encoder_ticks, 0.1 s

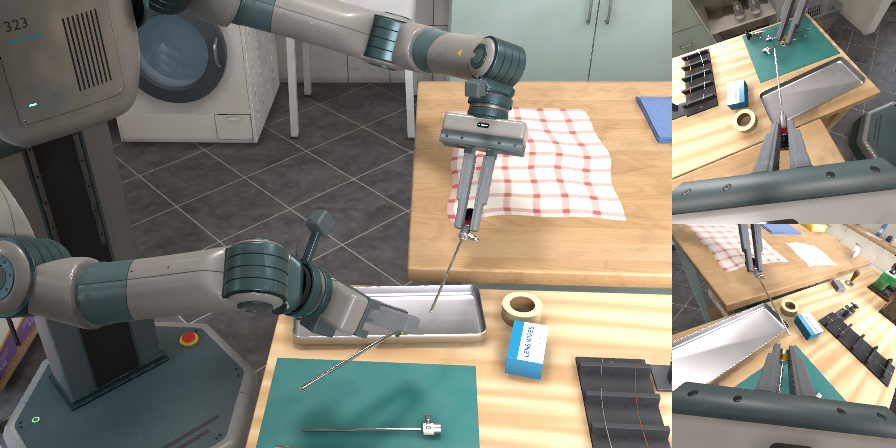R joints 58 1 -44 60 -108 68 -57, 758 163 103, 13 76 -64, 99 -3 16, 14. L joints 40 57 -29 90 -89 76 -44, 663 389 110, 31 -55 -78, -87 -50 0, 13. Torso joints 696. Camera 1357 -388 827, -66 49 -57, 63 78 -5
2711,2057,1552,2731,823,2818,1399,14,2507,2693,1722,3070,1038,2917,1545,13,696

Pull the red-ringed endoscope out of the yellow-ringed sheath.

2654,2075,1542,2832,714,2747,1592,0,2414,2749,1752,3229,962,2821,1775,0,697
